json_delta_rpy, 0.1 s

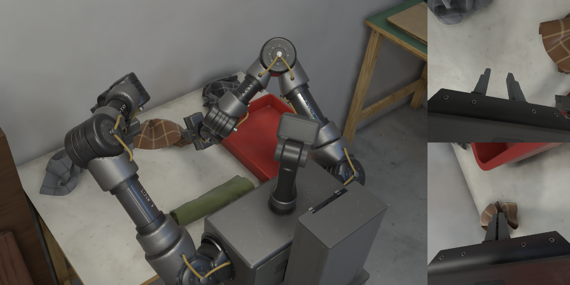R 560 -78 39, 75 -1 -66, -66 1 -75, 2. L 523 173 114, 0 -1 -100, 6 -100 1, 35. Base. Camera -474 658 1212, 56 -46 -69, -61 -79 3

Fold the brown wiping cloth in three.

{"right": {"position": {"x": -1.2, "y": -0.1, "z": 12.2}, "rotation": {"roll": -0.2, "pitch": 1.4, "yaw": 0.0}, "grip": 0.00}, "left": {"position": {"x": 0.2, "y": 2.4, "z": 2.9}, "rotation": {"roll": -0.9, "pitch": 0.3, "yaw": 3.8}, "grip": 0.33}}
